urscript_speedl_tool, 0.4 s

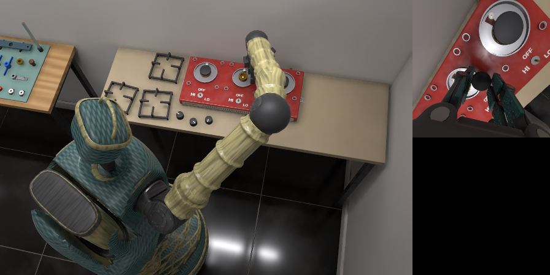R 92 1541 970, 1 100 -1, 14 -1 -99, 37. Base. Camera 2482, -7 91 41, 100 8 0

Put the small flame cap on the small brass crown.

speedl(in_tool([-0.090, -0.076, 0.027, 0.00, 0.00, 0.00]), a=5)
rq_move(183)
set_base([0.000, 0.000, 0.000])
